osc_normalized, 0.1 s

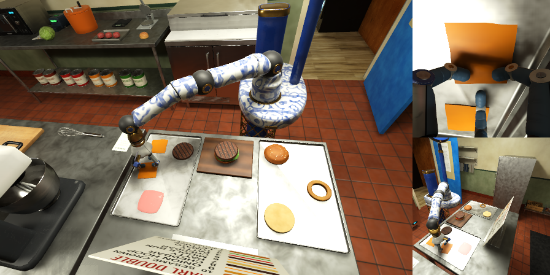R 480 -512 4, 6 1 -100, -29 -96 -3, 37, tips 0 -27 132, 24 13 132, -23 13 132. Base. Camera 912 -71 755, -62 -20 -75, -19 98 -10

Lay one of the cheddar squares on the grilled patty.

[0.000, 0.000, 0.000, 0.000, 0.000, 0.000, 0.57, 0.000, 0.012, -0.001, -0.012, -0.007, 0.000, 0.013, -0.007, -0.001, 0.000, 0.000, 0.000]
